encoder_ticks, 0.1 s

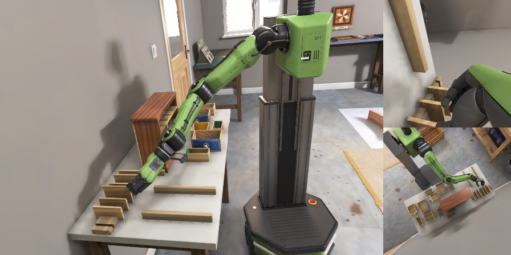R joints -4 57 65 -35 12, 402 -733 87, -15 -76 -64, 98 -19 0, 24, tips 15 27 125, 21 66 125, 4 66 125, -13 68 122. Torso joints 745. Base. Camera 1176 -480 663, -91 -3 -42, 2 99 -11
2005,2692,2790,1653,2182,24,15,27,125,21,66,125,4,66,125,-13,68,122,745,0,0,2048

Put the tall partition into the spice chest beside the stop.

2038,2675,2719,1703,2149,24,15,28,125,21,66,125,4,66,125,-13,68,122,745,0,0,2048
